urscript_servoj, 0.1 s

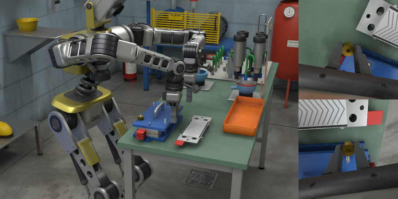R joints 108 13 -118 90 -71 68 42, 447 -31 72, 0 0 -100, 44 -90 0, 24. L joints 82 49 -83 117 85 -93 -86, 387 174 79, 0 0 -100, 45 -90 0, 24. Torso joints 323. Base. Camera 1244 -1231 708, -57 74 -36, 80 61 0
servoj([1.8881, 0.2355, -2.0570, 1.5751, -1.2359, 1.1803, 0.7410]) # right
rq_move(200) # right
servoj([1.4275, 0.8504, -1.4508, 2.0395, 1.4917, -1.6233, -1.4988]) # left
rq_move(200) # left
set_torso([0.323])
set_base([0.000, 0.000, 0.0000])

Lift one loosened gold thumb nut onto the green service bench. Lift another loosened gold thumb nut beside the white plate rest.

servoj([1.8404, 0.2115, -2.1040, 1.5606, -1.2719, 1.1207, 0.9201]) # right
rq_move(255) # right
servoj([1.3562, 0.8459, -1.4924, 2.0226, 1.4075, -1.5581, -1.6750]) # left
rq_move(255) # left
set_base([0.000, 0.000, -0.0003])
